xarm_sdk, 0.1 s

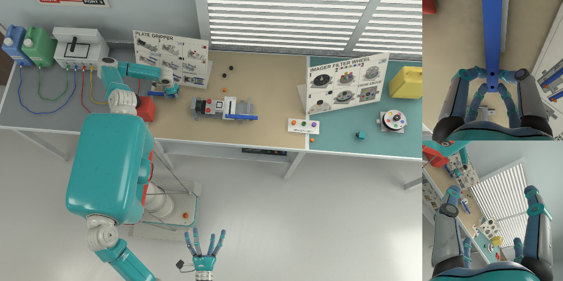R 419 -233 532, -10 99 -7, 92 12 36, 126, tips 0 -73 123, 72 0 123, 0 72 123, -72 0 123. L 113 554 36, 2 0 -100, -70 72 -1, 25, tips 0 19 122, 20 0 122, 0 -20 122, -19 0 122. Base. Camera 529 -316 1814, -9 32 -94, 99 10 -6
right.set_servo_cartesian([419.2, -233.0, 531.7, 101.6, -68.1, 175.0])
right.set_gripper_position(850)
right.move_thumb(0.0, -72.6, 123.2)
right.move_index(72.4, 0.0, 123.3)
right.move_middle(0.0, 72.4, 123.3)
right.move_ring(-72.4, 0.0, 123.3)
left.set_servo_cartesian([112.7, 554.2, 36.0, -179.5, 0.9, -135.7])
left.set_gripper_position(167)
left.move_thumb(0.0, 18.6, 121.8)
left.move_index(19.8, 0.0, 121.9)
left.move_middle(0.0, -19.6, 122.2)
left.move_ring(-19.2, 0.0, 122.1)
base.move(0.0, 0.0, 0.0)

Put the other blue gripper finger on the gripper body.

right.set_servo_cartesian([419.3, -233.1, 531.6, 101.6, -68.1, 175.0])
left.set_servo_cartesian([141.7, 548.4, 69.0, -177.6, 5.9, -142.1])
left.set_gripper_position(69)
left.move_thumb(0.0, -3.9, 108.2)
left.move_index(-11.6, 0.0, 100.2)
left.move_middle(0.0, 14.1, 99.1)
left.move_ring(13.9, 0.0, 99.3)
